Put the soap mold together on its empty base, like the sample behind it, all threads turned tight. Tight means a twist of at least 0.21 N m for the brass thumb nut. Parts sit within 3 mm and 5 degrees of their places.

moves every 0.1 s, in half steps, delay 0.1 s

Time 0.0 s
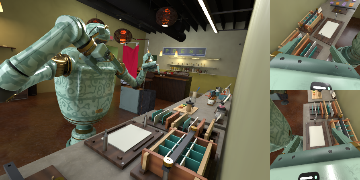C510 R474510402552562559583481447110e396528356 L532516513509556418408536514110e507549585

hold
R498494501e496492499 L498494501e497492505
R498482501e488472499 L498482501e491476512
R498468501e481452502 L498468501e485458519
R498454501e483442504 L498456501e485444519
R498444501e486436505 L498446501e490436518
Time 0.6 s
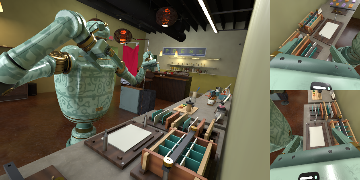C510 R474506403552562559583481447110e394523356 L532512513509556418408536514110e506544588

R498444500e489436504 L500444502e492434517
R500450500e491442504 L500448500e492442515
R500456500e491448504 L500454500e491448510
R500454500e493450504 L500456500e491450510
R500458500e493452504 L500458500e492452508
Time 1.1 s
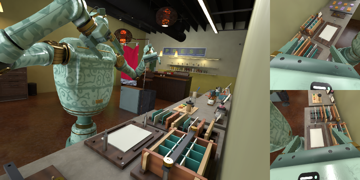C510 R474492403552562559583481447110e392507358 L532498513509556418408536514110e504528592

R500458500e493452504 L500456500e492452508
R500456498e493450504 L500456500e492450508
R500458498e491448504 L500458500e492450508
R500468500e488454506 L500468500e488458507
R500482500e491470504 L500482500e488472506
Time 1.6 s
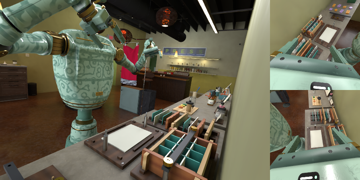C510 R474481402552562559583481447110e390494359 L532487513509556418408536514110e502515594

hold
hold
hold
L500498500
hold
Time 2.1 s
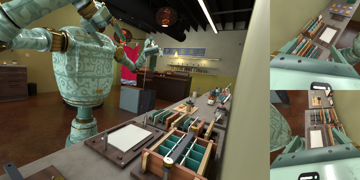C510 R474480402552562559583481447110e389490359 L532486513509556418408536514110e500511594

B500501498
B498503492
B496505483
B494508474
B493511466
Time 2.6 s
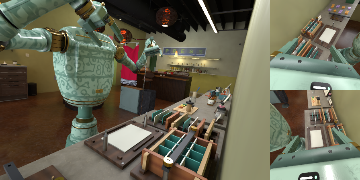C510 R471480402554562557581481444110e386490361 L533486511506556418408536517110e503512594

B491515457
B489517449
B488520442
B487522436
B486524430
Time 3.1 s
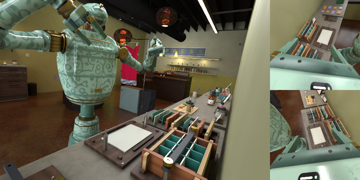C510 R456480404563562547570481431110e366490377 L535486500492556418413536533110e519511588

B485525425
B484527421
B483528418
B483529416
B483529415
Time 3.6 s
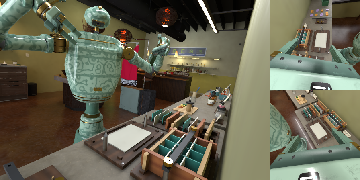C510 R432480413574562527547481414110e339490411 L535486483469556423425536556110e544511572

B483529415
B483529415
B484528418
B484527420
B485526425
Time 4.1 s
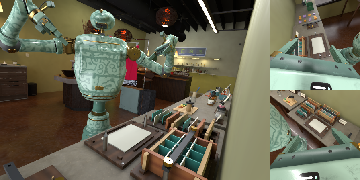C510 R410480429579562504519481404110e321490456 L530486465447556436446536576110e565511547

B485524429
B487522435
B488520441
B489518448
R500500498 B490515455
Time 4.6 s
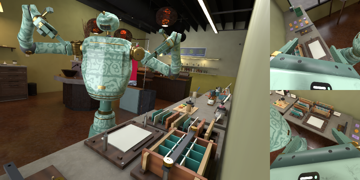C510 R397480446577562485496481402110e317490495 L522486452434556451466536587110e576511522

B492512463
B494509472
B496506481
B498503491
hold
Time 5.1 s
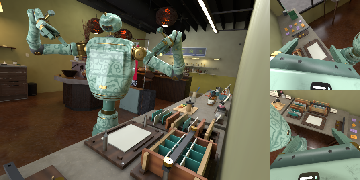C510 R393480455575562476485481403110e319490515 L517486447429556458475536590110e579511509

hold
hold
L498498501
L495498503501502502500
L491496504503504505500
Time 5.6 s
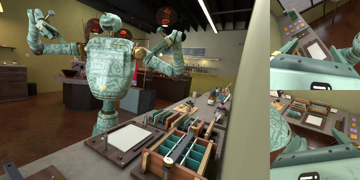C510 R393480455575562477485481403110e319490515 L517486447428556459476535590110e579511509

L488494507504504509500e503498507
L483490510506506512500e504494507
L479488511507508514500e503494503
L474486513508510518500e503496505
L472482516511510521500e503494505
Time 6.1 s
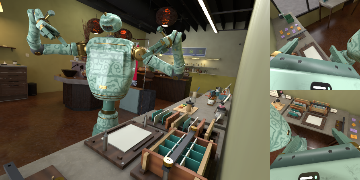C510 R393480455575562477485481403110e319490515 L512483449420549467478528594110e580510509

L469476517515510524500e505494505
L469470519518510529500e505490505
L469466519521510532500e505490505
L469462517523510534500e505490505
L470456515528510539500e505490505
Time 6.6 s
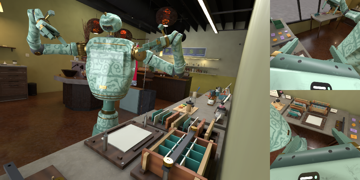C510 R393480455575562477485481403110e319490515 L504475454407531481482506598110e581507510

L474448513533508543500e505490505
L480442506537506546500e505488505
L486438499542504549500e505488505
L493436488548504550500e505486503
L502436476554502552500e505486503
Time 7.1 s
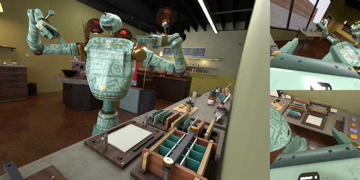C510 R393480455575562477485481403110e319490515 L499462455400499492492471595110e582504511

L509438461559498553500e505486505
L519446445566496552500e505486503
L527458430572494554500e504484501
L532474415576492553500e504486501
L537494402582490552500e504486501
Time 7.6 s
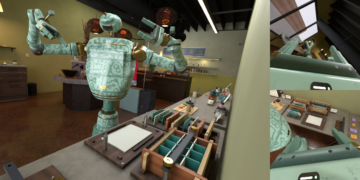C510 R393480455575562477485481403110e319490515 L503449442410462478516425564110e584500512

L542518393589488550500e504480499
L544546389593488549500e504484499
L544574391596486545500e503482497
L542602399601486544500e502486499
L537626414603486541500e503482497
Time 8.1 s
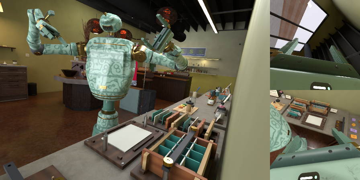C510 R393480455575562477485481403110e319490515 L515462411435466432555417488110e585494511

L532652432606484537500
L529678453610482532500e501486494
L533698483615478527500e500492498
L535708518613478516500e500496500
L540694550604478504500e501498504
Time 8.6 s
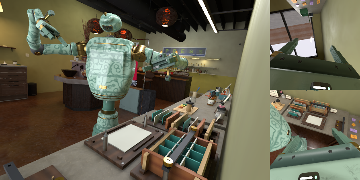C510 R393480455575562477485481403110e319490515 L522503401449522417577469445110e585491510

L547674571593482491500e501502506
L554650585582484482500e500506508
L563626593573488476500e500508510
L567606598566492472500e500508510
L571588601561494469500e500508510
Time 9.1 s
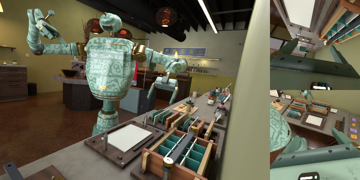C510 R393480455575562477485481403110e319490515 L537547423468583454585504448110e585493513

L573574601557496468500e500510510
L573558599552498469500e500508510
L571546599548500470500e500504510
L570534595546500472500e500504510
L568522588541502473500e500504510
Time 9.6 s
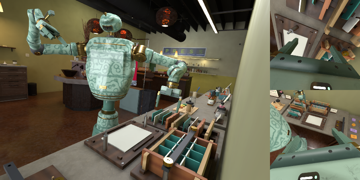C510 R393480455575562477485481403110e319490515 L554561447490599493587505452110e585495517

L563514581539504472500e500504508
L560508576537506474500e499506506
L556502567532506477500e498508508
L552498557527508480500e499504506
L548494550525508481500e500502508
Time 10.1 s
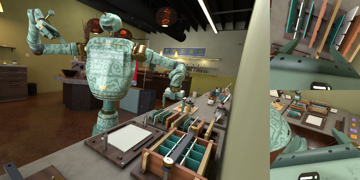C510 R393480455575562477485481403110e319490515 L569564467511596525587503450110e585498520

L545492543523508481500e499502504
L541492536520508484500e499502504
L534492531518508486500e500502502
L529492525513506487500e500502502
L524492520511506490500e499502504
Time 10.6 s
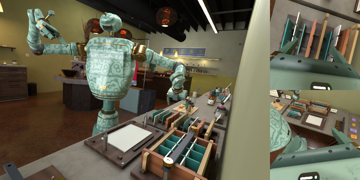C510 R393480455575562477485481403110e319490515 L579563477527587541583501444110e585499522

L521494515510506494500e501500506
L516496512507504496500e500502502
L510496509505502495500
hold
L502498500
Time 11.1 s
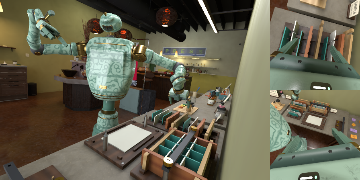C510 R393480455575562477485481403110e319490515 L584562481533583546581500442110e585499523

hold
hold
L505512497500502500460
L508526494500502500460
L511540488500500500460
L514550485498500500460e488540491
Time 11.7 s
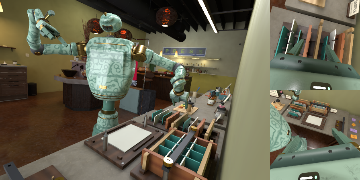C510 R393480455575562477485481403110e319490515 L585566479533582546581500441065e584502522

L516556483e483550494
L513556487498502501500e480554497
L511556490e478552499
L505554495
L500546498
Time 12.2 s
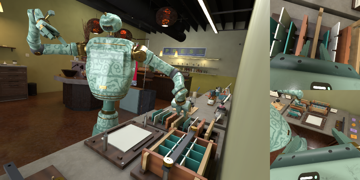C510 R393480455575562477485481403110e319490515 L588581476533583545581500441034e579514520

L498536500
L498526500
L500516500
L500508500
hold
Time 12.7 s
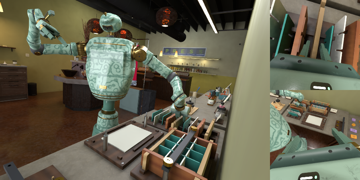C510 R393480455575562477485481403110e319490515 L588587476533583545580500441034e576519520

hold
hold
L500498500500500500466
hold
hold
hold
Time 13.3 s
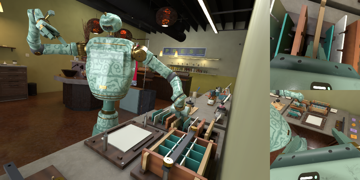C510 R393480455575562477485481403110e319490515 L588587476533583545580500441014e576519520

L500488502
L501466502
L494442499e523458499
L479424493e527442488
L459420484
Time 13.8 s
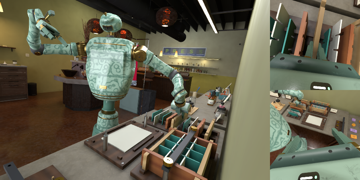C510 R393480455575562477485481403110e319490515 L587579476533583544580500440014e579514520

L438424475
L426440472
L428454475
L435464479e497462444
L435470479e490498456
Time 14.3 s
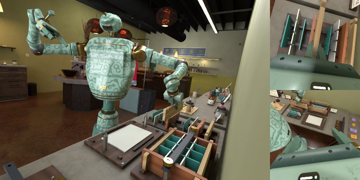C510 R393480455575562477485481403110e319490515 L569563469534583545580500440014e584494505

L432476476500498502500
L432480474
L423480470
L412482465
L402484463
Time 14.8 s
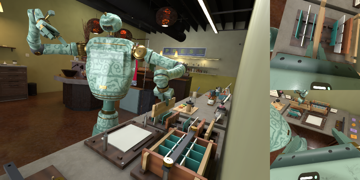C510 R393480455575562477485481403110e319490515 L550558462533583545581501441014e578501492

L398488462e453504413
L396492461e445498411
L396496461e438496414
L396502461e431494418
L396508463498500500500e424494421
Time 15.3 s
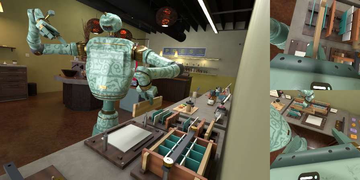C510 R393480455575562477485481403110e319490515 L523557452533583546581501441014e563501469

L398514464e418494427
L398520464e413494434
L400526464e408496444
L403536465e406508453
L411548467
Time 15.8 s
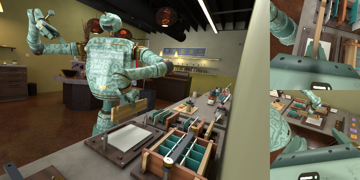C510 R393480455575562477485481403110e319490515 L499562443534582546581500441014e545500455

L422560472
L441562482
L463560491
L482550496
L494536499
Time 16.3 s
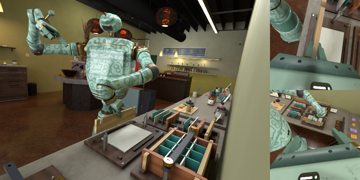C510 R393480455575562477485481403110e319490515 L483577438533583545581500441014e523510451

L500520500
hold
hold
hold
L500504502502500500500
L498510501
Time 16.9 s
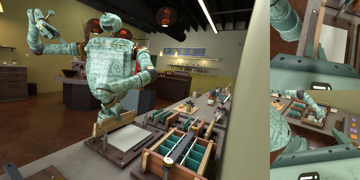C510 R393480455575562477485481403110e319490515 L483580437533583545581500441014e522512452

L498516501
L498516500
L500516500
L500514502
L500510502
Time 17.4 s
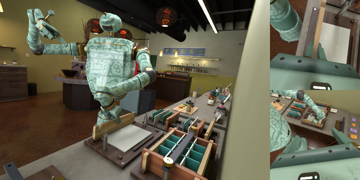C510 R393480455575562477485481403110e319490515 L483584437533583546581501441014e520515453

L500504500
L500502502502500500500
hold
hold
L500504502500500500520
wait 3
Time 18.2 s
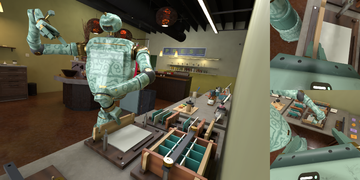C510 R393480455575562477485481403110e319490515 L483585437533583546581501441014e520516453

hold
hold
L500494500
L502470500
L508446502
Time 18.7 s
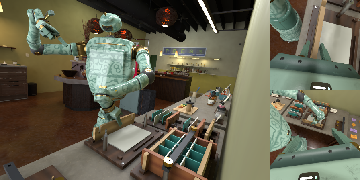C510 R393480455575562477485481403110e319490515 L483585437532583546581501441034e521515452

L526438502
L552442504500500502500
L581456507e585472516
L603472510498500501500
L612488512497500503500
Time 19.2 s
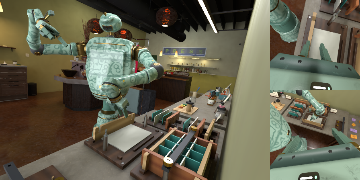C510 R393480455575562477485481403110e319490515 L493572438532584545581501441034e533507452

L612496512497500503500
L611500510498500501500
L613502510496500501500
L613506510495500503500
L613506510e566494561
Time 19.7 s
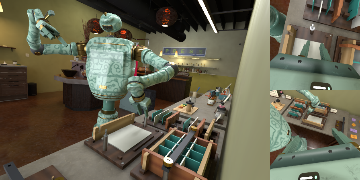C510 R393480455575562477485481403110e319490515 L525571441529586541581501441034e561502468

L613506510496500501500
L611506510496500501500
L611506510495500503500
L613506510495500503500
L613504510495500503500
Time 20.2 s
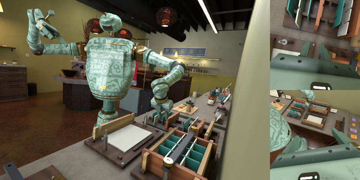C510 R393480455575562477485481403110e319490515 L551573443527588538581501441034e572499480

L611502510495500503500
L611502510495500503500
L611500510496500501500
L611500510496500501500
L611500510495502503500
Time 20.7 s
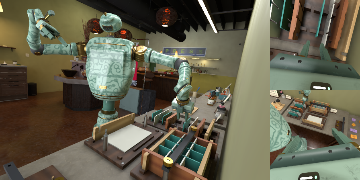C510 R393480455575562477485481403110e319490515 L581574445525591535581501441034e579493491

L611500508495502503500
L611498508495500503500
L607498509493500503500
L599500509
L583504507
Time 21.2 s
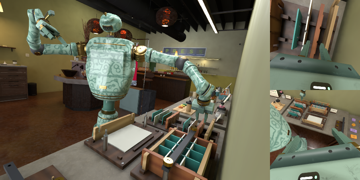C510 R393480455575562477485481403110e319490515 L610574448522593531581501441034e581491494

L563506504498500500500
L536508502
L518508500
L506506499
hold
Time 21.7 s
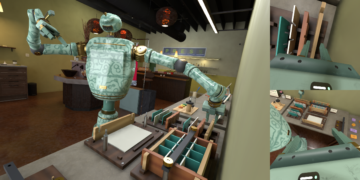C510 R393480455575562477485481403110e319490515 L624576449522593529581500441034e579496490

hold
hold
hold
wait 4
L497518497
L497536495500500502500
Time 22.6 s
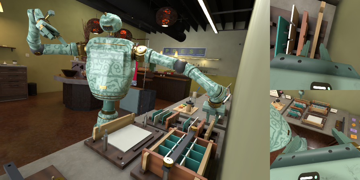C510 R393480455575562477485481403110e319490515 L625576449522593529581500441034e579496490

L497546495
L499544498
L500536500
L500524500
L500512500
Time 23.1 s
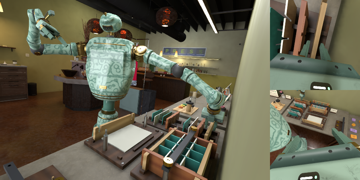C510 R393480455575562477485481403110e319490515 L624586448521593529581500441034e573504485

hold
hold
hold
L500498502500500500466
hold
hold
